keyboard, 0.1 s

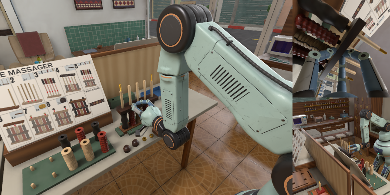R -53 401 579, -60 1 80, -1 -100 1, 12, tips 0 -21 147, 8 7 143, -7 7 143. Base. Camera 1360, -1 53 85, 100 2 0

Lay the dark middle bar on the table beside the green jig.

> r10 x12 index 1 0 0 middle -1 -1 0
